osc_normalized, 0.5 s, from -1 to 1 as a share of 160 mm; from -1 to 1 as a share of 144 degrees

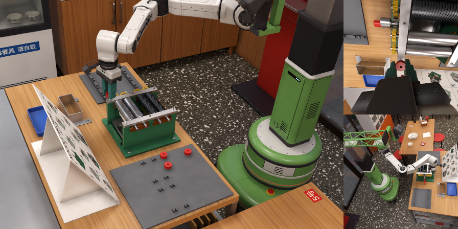R 891 -72 986, 1 0 -100, -27 96 0, 26. Base. Camera 1356 1221 1953, -40 -68 -61, -89 46 6

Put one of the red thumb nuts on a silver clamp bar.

[0.001, 0.000, -0.063, 0.000, 0.000, 0.000, 0.99, 0.000, 0.000, 0.000]
